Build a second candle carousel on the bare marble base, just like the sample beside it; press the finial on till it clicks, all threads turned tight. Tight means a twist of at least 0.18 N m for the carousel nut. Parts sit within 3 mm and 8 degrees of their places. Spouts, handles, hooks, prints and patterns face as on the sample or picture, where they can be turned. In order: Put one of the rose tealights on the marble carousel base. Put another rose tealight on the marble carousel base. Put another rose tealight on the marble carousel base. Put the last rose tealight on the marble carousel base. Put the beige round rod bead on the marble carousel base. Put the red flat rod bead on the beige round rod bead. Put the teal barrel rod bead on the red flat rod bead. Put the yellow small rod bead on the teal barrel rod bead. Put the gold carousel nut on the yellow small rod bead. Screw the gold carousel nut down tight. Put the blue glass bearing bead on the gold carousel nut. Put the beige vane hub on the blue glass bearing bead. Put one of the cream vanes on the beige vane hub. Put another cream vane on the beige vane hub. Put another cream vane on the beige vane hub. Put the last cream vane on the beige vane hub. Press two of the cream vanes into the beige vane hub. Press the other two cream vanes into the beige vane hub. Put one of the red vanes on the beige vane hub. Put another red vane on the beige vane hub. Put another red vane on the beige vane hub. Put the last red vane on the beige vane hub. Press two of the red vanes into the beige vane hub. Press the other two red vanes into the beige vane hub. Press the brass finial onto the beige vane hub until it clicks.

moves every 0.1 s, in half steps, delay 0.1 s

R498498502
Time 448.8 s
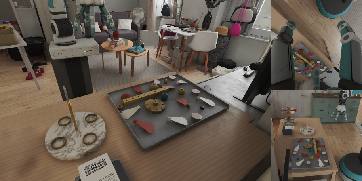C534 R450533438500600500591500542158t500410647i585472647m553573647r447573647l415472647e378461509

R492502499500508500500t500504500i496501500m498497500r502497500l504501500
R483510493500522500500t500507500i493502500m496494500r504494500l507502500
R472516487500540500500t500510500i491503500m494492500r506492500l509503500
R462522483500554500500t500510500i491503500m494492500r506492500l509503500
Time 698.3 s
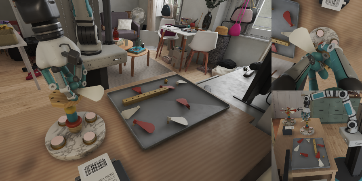C534 R457557334517598497403517517025t500529598i519493648m505485615r496483614l484495647e433470434

Ri491507494l495497501
Ri492509493l493496501
Ri496507496
Ri504498503l499500500
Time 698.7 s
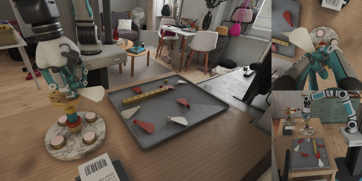C534 R457558334517598497403517517025t500529598i511501642m505485615r496483614l478492647e433470434

Ri507494505l502502500
R500494502i506494504
R502474502500500502500l502501500
R506450503499500504500i502498501
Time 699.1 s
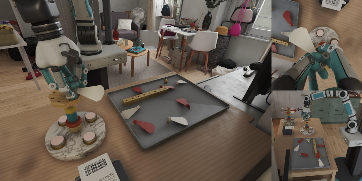C534 R457555334516599497403517517025t500529598i518495646m505485615r496483614l480494647e433470434

R523442510499498506500
R543448519497496508500l501500499
R566468529496494510500
R586490541496494510500
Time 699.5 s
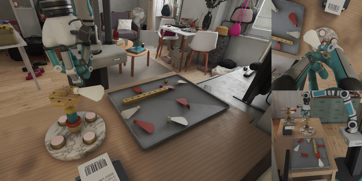C534 R464545337512599496402512515025t500529598i519494647m505485615r496483614l481494647e435469438

R594514544498494512500
R594528542498494512500
R593542538496494511500
R589550535496494511500
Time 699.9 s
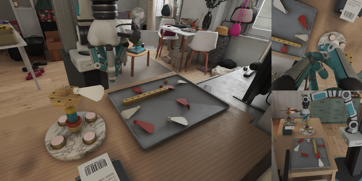C534 R485550346503600494401503510025t500529599i519494647m505485615r496483614l481494646e441468441

R588556533496494511500
R586562529498494512500
R585564525498492512500
R584566518496492510500
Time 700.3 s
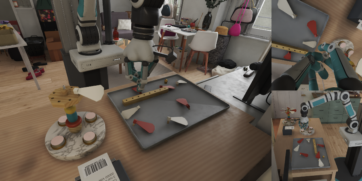C534 R507565353492599491400492504025t500529598i519494647m505485615r496483614l481494646e454473437

R583566512496494510500
R582568508498494512500
R581570503498494512500
R573570498498494512500
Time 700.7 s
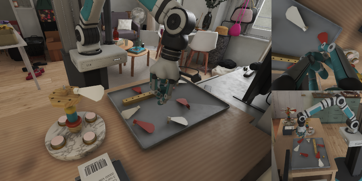C534 R523578355484598489401484500025t500529599i519494647m505485615r496483614l481494646e465480432

R554562495499496508500
R531550495497496506500
R512526498
R502508500
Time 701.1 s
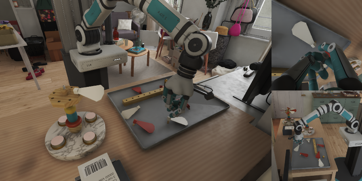C534 R534591354478597487403477497025t500529598i519494647m505485615r496483614l481494646e478492427

hold
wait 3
R496496499
R494496499
hold
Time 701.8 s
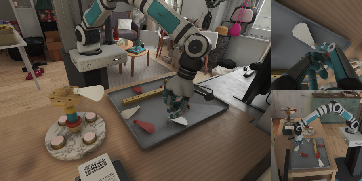C534 R534592354478597487403478497025t500529598i519494647m505485615r496483614l481494646e478493427

hold
hold
R500512500502500500500
R500528500
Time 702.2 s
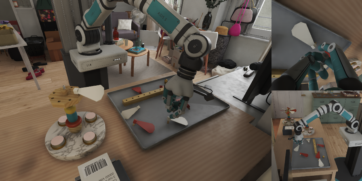C534 R534592354478597487403478497025t500529598i519494647m505485615r496483614l481494646e478493427

R498532500502498498500
R498524502
R496514501
R498504502
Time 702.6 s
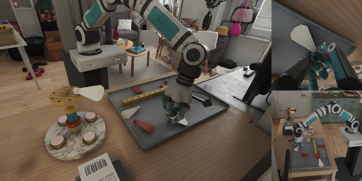C534 R534599354479597488402478496025t500529598i519494647m505485615r496483614l481494646e479496425

hold
hold
Ri493502500l507502500
hold
Rl506502500
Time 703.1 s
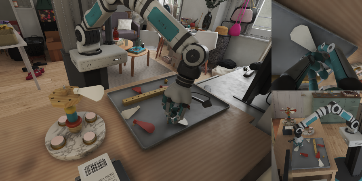C534 R534599354479597488402478496025t500529598i516495647m505485615r496483614l484495647e479496425

hold
Ri496502499l504501500
Ri494502498l506502499
Ri493503496l507502497
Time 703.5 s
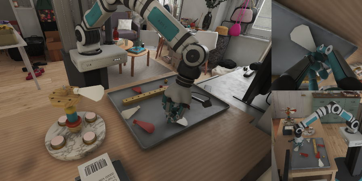C534 R534599354479597488402478496025t500529598i513496648m505485615r496483614l487496648e479495425

Ri492502495l508502495
Ri491501494l509501494
Ri491500494l508500494
hold
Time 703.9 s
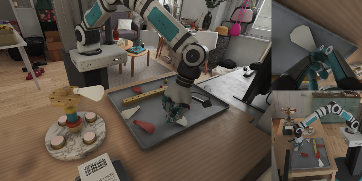C534 R534599354479597488402478496025t500529598i512498646m505485615r496483614l488497647e479495425

hold
R498474500
R496450499
R488436500502490500500
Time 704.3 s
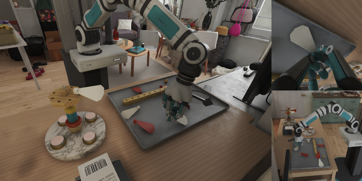C534 R534594354479597488402478496025t500529598i512497646m505485615r496483614l488497646e478494426

R476434498506480501500
R456436497510474502500
R438440494512468502500
R426442492512466502500
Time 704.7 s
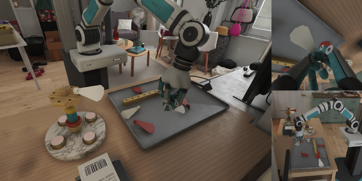C534 R527582353480597490405478479025t500529598i512497646m505485615r496483614l488497646e473488428

R422444491512466502500
R422446491510466500500
R422448491510466500500
R420448491510466502500
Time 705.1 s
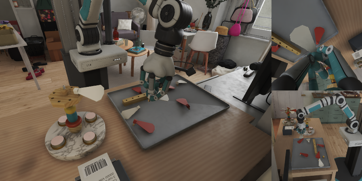C534 R511570351482598493414481453026t500529598i512497646m505485615r496483614l488497646e462479431

R420450491510466502500
R420452491512466500500
R420452491510464500500
R418454490510464500500
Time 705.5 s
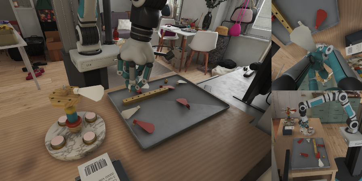C534 R494559349484599496429485431025t500529598i512497646m505485615r496483614l488497646e453473435

R417456490510466500500
R415462490510466500500
R414466492508464499500
R412472491508464499500
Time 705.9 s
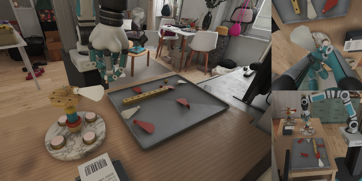C534 R476550346485599499450492414026t500529598i512497646m505485615r496483614l488497646e445470438

R410480491510466500500
R412496491509468497500
R422512493509468497500
R444524495506474499500
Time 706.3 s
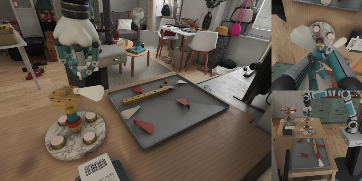C534 R457548344487599502474498403025t500529598i512497646m505485615r496483614l488497646e438468440

R470528497504482501500
R488518502502490500500
R495506503
hold
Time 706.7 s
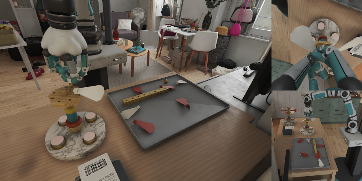C534 R451553344487599503486501401026t500529598i512497646m505485615r496483614l488497646e436468439

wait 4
R500498502
hold
hold
hold
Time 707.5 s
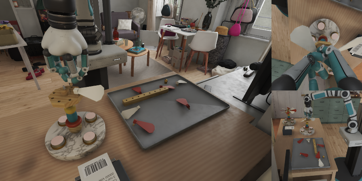C534 R451553344487599503486501401026t500529598i512497646m505485615r496483614l488497646e436468439

R497504504
R493510507
R493508505
R497506504
R500506502
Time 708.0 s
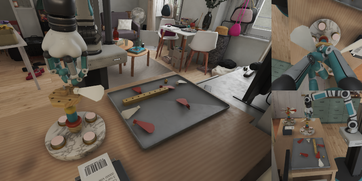C534 R450554345487599503486501401025t500529598i512497646m505485615r496483614l488497646e436468439

R498504502
R498504500502498500500
R498504500504496499500
R500506500504496499500
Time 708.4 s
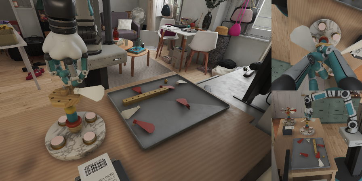C534 R450556345487599504487502401026t500529598i512497646m505485615r496483614l488497646e436468439

hold
R500502500502510500500
R504500501500520500500
R506500499500526500500
